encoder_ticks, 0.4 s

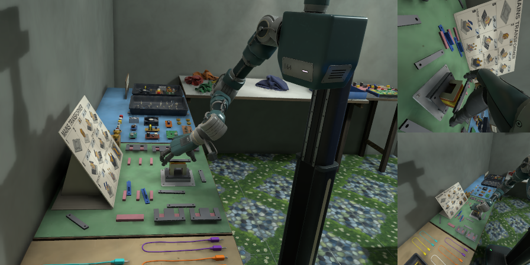R joints 7 40 -52 112 -15 -100 55, 369 -248 79, -20 -54 -81, 96 -28 -5, 96, tips 15 -12 123, 23 106 124, 6 107 125, -10 40 66, -22 39 60. Torso joints 869. Base. Camera 897 803 644, -47 -81 -35, -88 48 7
2133,2503,1458,3324,1879,916,2676,96,15,-12,123,23,106,124,6,107,125,-10,40,66,-22,39,60,869,0,0,2048

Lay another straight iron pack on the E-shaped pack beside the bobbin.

2129,2504,1457,3319,1877,925,2681,96,15,-13,123,23,106,124,6,107,125,-10,40,66,-21,39,60,869,0,0,2048
